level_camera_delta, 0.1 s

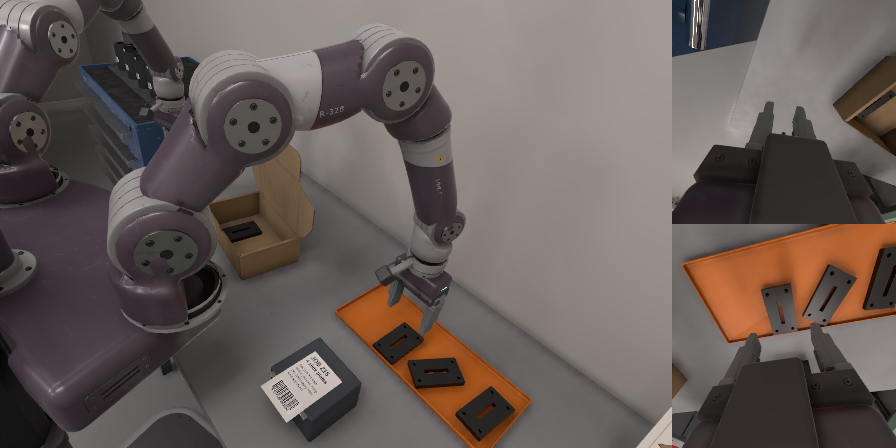R 198 571 509, -1 100 0, 63 0 -77, 72. L -395 521 1000, -1 100 -3, 84 0 -54, 30. Base. Camera 683, 6 59 81, 100 -9 0

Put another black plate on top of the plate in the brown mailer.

R502506502500500500500 L500500500 B500500500
